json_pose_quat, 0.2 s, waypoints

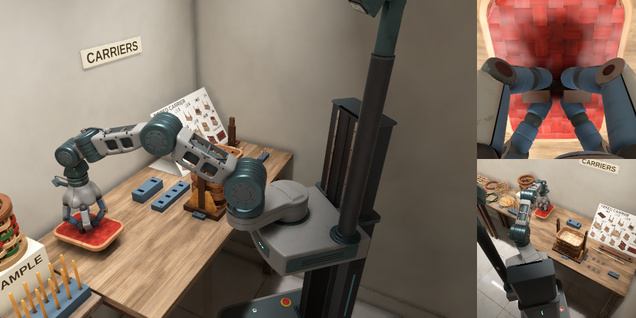R 675 -168 880, 0 0 -100, -100 -9 0, 21, tips 0 -20 156, 20 0 157, 0 20 156, -20 0 156. Base. Camera 504 858 1646, -27 -83 -49, -95 30 2
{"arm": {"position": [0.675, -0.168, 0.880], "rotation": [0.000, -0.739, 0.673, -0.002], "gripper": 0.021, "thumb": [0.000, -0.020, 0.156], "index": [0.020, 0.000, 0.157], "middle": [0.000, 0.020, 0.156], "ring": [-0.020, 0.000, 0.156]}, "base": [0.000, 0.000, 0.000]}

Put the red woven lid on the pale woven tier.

{"arm": {"position": [0.635, -0.193, 0.910], "rotation": [-0.001, -0.771, 0.637, 0.000], "gripper": 0.006, "thumb": [0.000, 0.002, 0.144], "index": [-0.013, 0.000, 0.134], "middle": [0.000, -0.013, 0.134], "ring": [0.012, 0.000, 0.135]}}
